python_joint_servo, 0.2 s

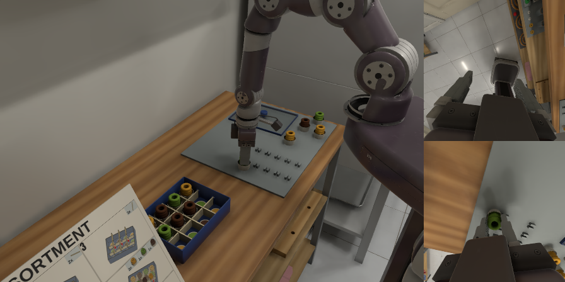R joints 60 41 41 93 0 5 -34, 222 -473 50, 0 0 -100, -45 -89 0, 30. L joints 7 24 9 111 0 36 -7, 426 231 267, 0 0 -100, 0 -100 0, 94. Torso joints 808. Base. Camera 682 311 727, -34 -76 -56, -91 40 0
right.servo_j([1.055, 0.712, 0.715, 1.627, 0.004, 0.082, -0.596])
right.gripper.move(0.030)
left.servo_j([0.116, 0.421, 0.160, 1.936, -0.002, 0.625, -0.115])
left.gripper.move(0.094)
torso.move(0.808)
base.move(0.000, 0.000, 0.000)

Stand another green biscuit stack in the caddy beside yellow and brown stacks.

right.servo_j([1.053, 0.629, 0.703, 1.685, 0.002, 0.118, -0.596])
right.gripper.move(0.024)
left.servo_j([0.118, 0.420, 0.160, 1.938, -0.001, 0.624, -0.117])
